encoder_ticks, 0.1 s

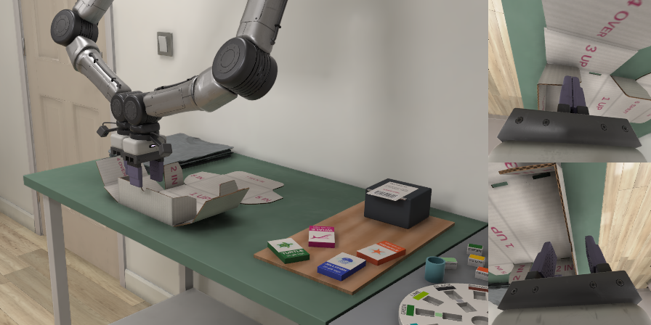R joints -31 11 -83 86 -30 -73 1, -175 28 897, 0 0 -100, -100 -2 0, 50. L joints -28 36 -79 101 -24 -63 3, -127 152 879, 0 0 -100, 100 2 0, 0. Torso joints 652. Base. Camera -997 -1097 1339, 69 67 -28, 70 -72 1
1697,2175,1101,3028,1701,1213,2054,50,1729,2457,1150,3198,1773,1327,2083,0,652,0,0,2048

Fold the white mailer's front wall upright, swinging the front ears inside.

1712,2147,1109,2926,1701,1281,2082,10,1729,2455,1149,3190,1772,1330,2085,5,652,0,0,2048
